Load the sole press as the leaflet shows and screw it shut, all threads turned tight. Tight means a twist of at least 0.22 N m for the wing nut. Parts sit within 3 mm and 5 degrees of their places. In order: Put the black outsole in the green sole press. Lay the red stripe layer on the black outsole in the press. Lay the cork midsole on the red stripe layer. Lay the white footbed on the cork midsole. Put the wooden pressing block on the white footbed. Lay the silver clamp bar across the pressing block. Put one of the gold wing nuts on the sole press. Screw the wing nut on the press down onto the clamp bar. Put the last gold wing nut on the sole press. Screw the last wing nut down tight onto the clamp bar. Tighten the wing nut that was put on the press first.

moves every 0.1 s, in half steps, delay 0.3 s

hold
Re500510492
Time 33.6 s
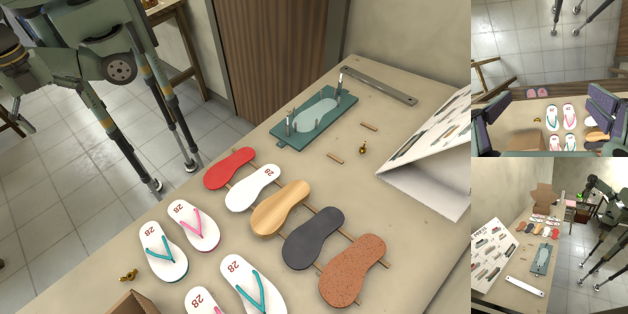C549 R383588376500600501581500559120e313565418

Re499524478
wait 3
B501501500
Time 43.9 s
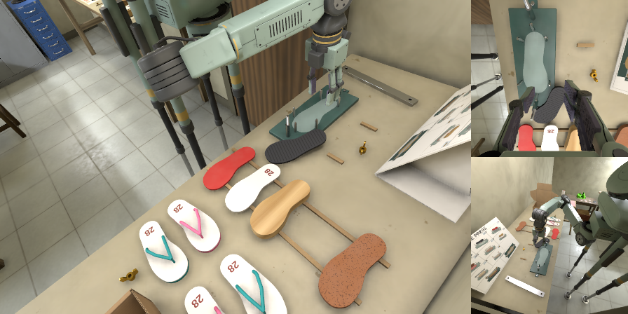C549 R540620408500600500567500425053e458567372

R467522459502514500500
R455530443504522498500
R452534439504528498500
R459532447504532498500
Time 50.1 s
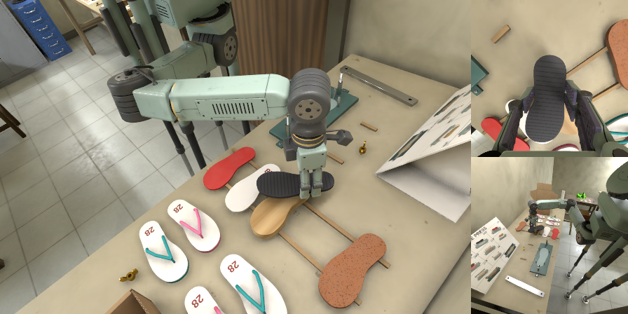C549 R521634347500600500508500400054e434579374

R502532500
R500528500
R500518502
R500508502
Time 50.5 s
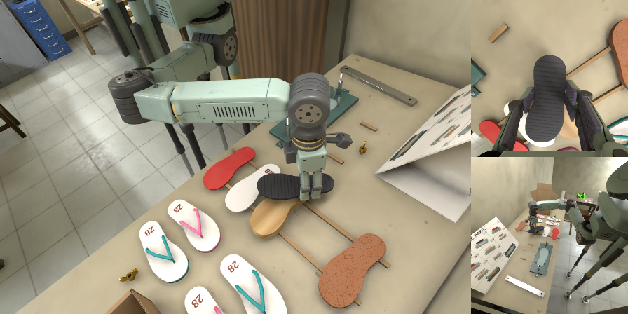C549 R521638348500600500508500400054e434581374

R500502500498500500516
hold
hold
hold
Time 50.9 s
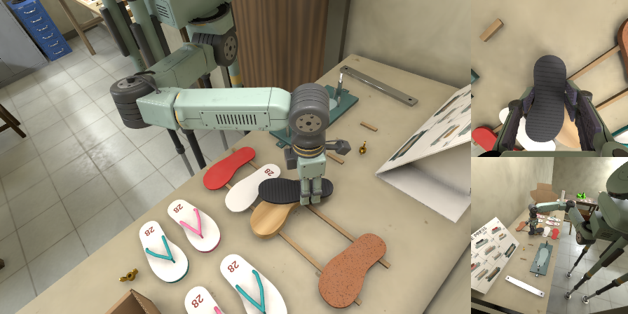C549 R521642348500600500508500400054e434583373

hold
hold
hold
hold
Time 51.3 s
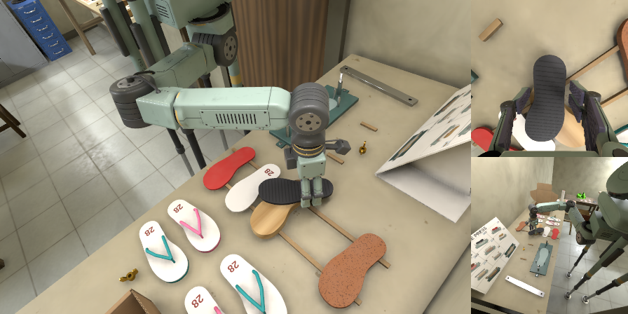C549 R521642348500600499508499400070e434583373

R500488500
R498474500500498500460
R492462500498494496460
R484456500496488490460
R476466501489478480460
R472480503485466470500
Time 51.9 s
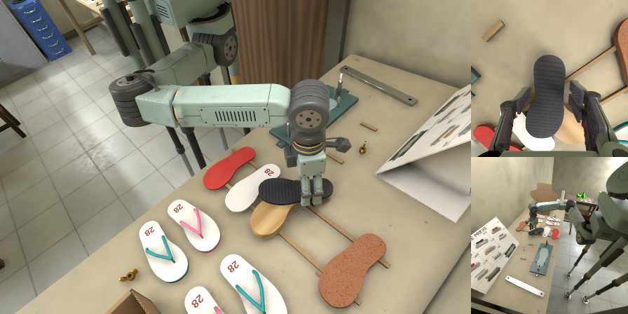C549 R521639348500600499509499400070e434581374

R470488503483456462500
R470488501479450457500
R468486503477448453500
R466488503477446453500
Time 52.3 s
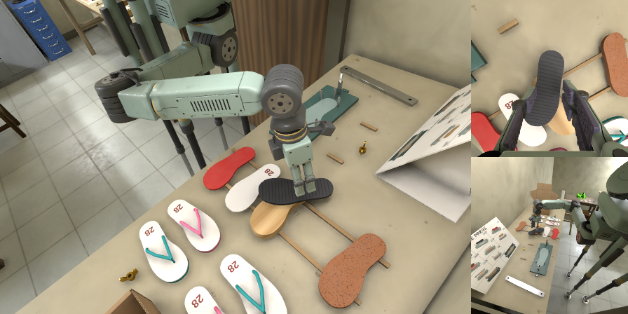C549 R516632348515599493524490404042e421584380

R454492503477446453500
R444494505473450455500
R442500505463456457500
R444506505455464461500
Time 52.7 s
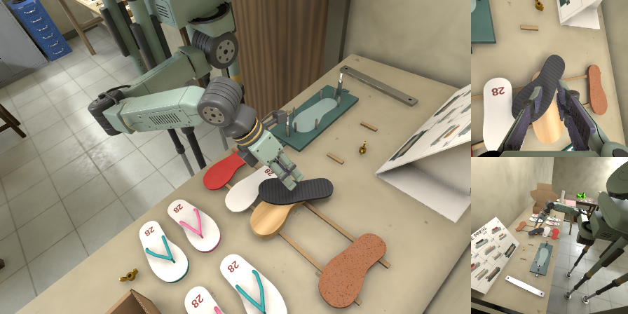C549 R509630349551585491551461423026e401606394

R454510505457472465500
R462510503461476471500
R468510503467478475500
R472510503471480479500
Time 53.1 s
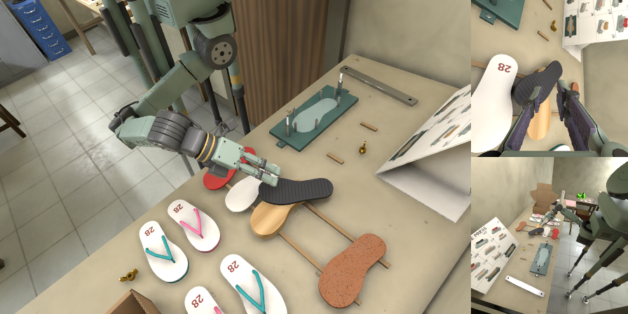C549 R497629350578562493553428456026e395634413

R474512503475484481500
R478516503480486485500
R482532500486490490500
R488548500492494494500
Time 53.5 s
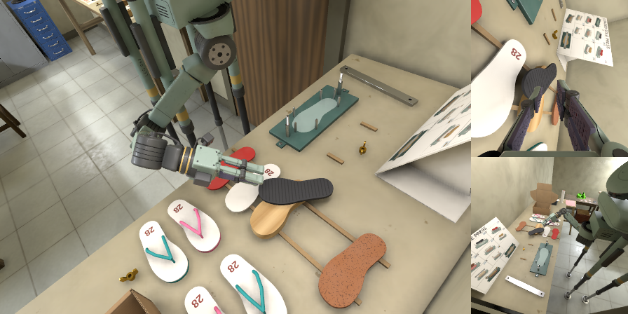C549 R489631351591542493540410485026e400653425

R496544500
R502534500
R502518500
hold
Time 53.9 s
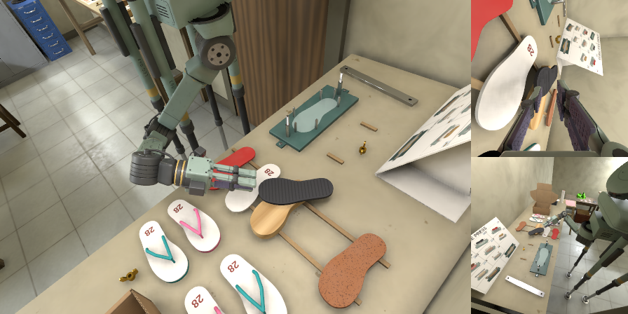C549 R485638351594532496532405499026e406662430

R500500500
hold
hold
hold
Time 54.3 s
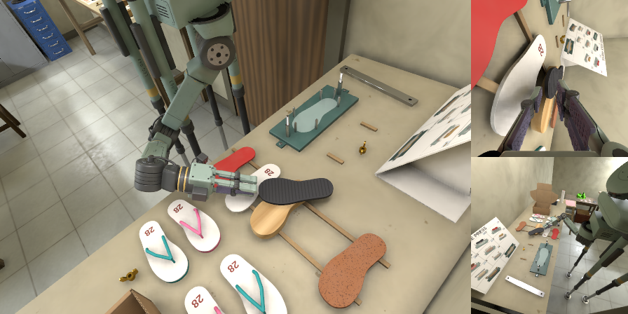C549 R486642351594532496532405499026e407664431

hold
R506504500
R514508500
R518506500
R518502500
R518502500
R518502500
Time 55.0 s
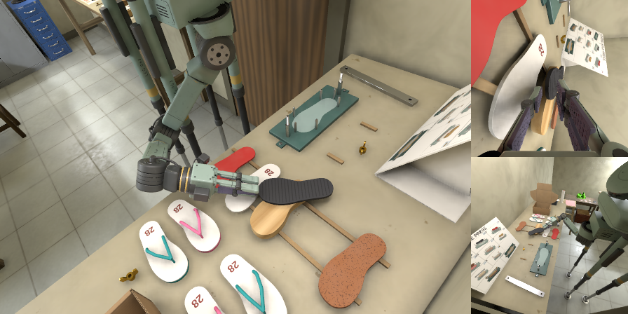C549 R487643351594533496533405499026e408664431

R516500500
R512498500
R508500500
hold
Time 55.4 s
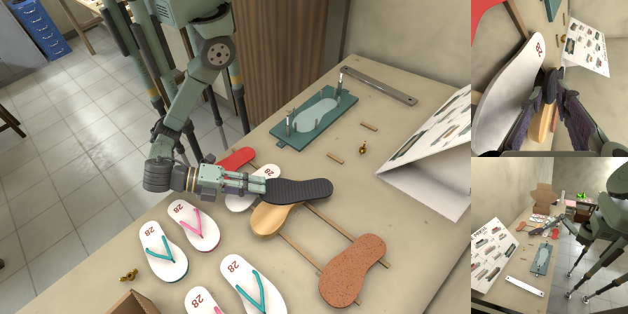C549 R491644351594533496533406499026e409665430

hold
R500500500500500500474
hold
hold
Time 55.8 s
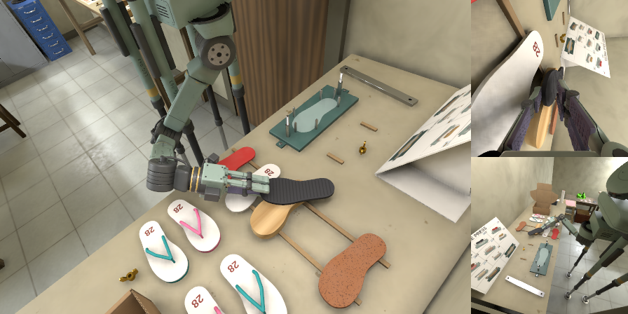C549 R493644351594533496533405498026e409665430

hold
hold
R500500500
hold
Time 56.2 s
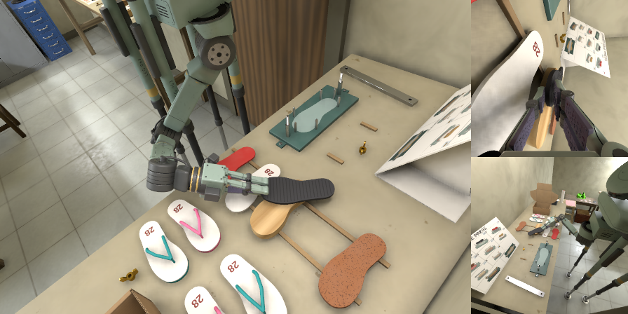C549 R493644351594533496533405498012e409665430

hold
hold
R500500500
R500498500
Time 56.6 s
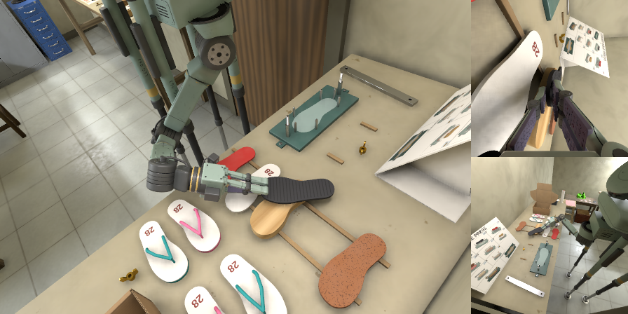C549 R493643351595532496532405498010e410665430

R500496500
R500494500
R500488500
R502480500
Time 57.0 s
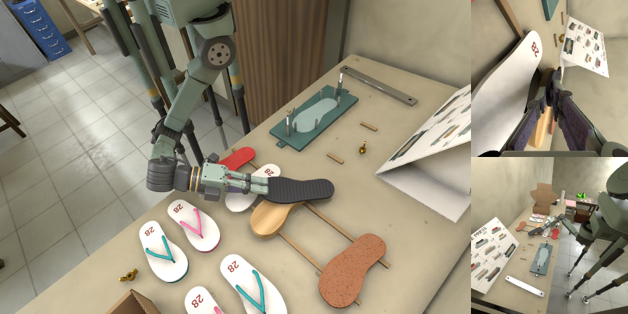C549 R493643351595532496532405498010e410665430

R502474500
R502470500
R502468500
R502464500
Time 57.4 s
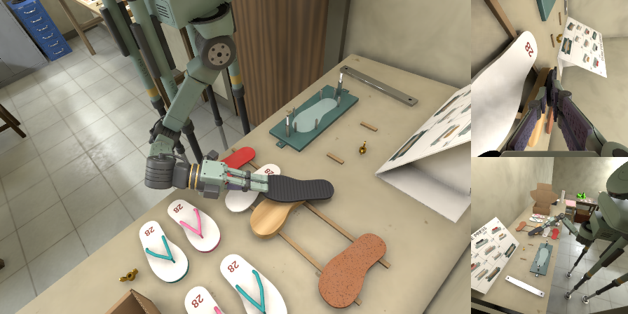C549 R493640351595532496532405498008e409664428

R502464500
R500468500
R500482500
R502494500
